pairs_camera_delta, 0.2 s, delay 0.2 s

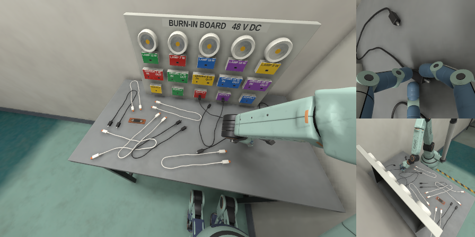R 341 74 566, 65 19 74, -65 64 40, 16, tips 0 -13 144, 16 5 145, -17 5 145. Base. Head 10 54. Camera 1324, 0 -59 -80

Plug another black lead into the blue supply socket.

position x=+0 y=-4 z=-6 grip=+13 thumb thumb_x=+0 thumb_y=-9 thumb_z=+3 index index_x=+4 index_y=+6 index_z=+1 middle middle_x=-3 middle_y=+6 middle_z=+1 | base forward=+0 left=+0 turn_left=+0.0
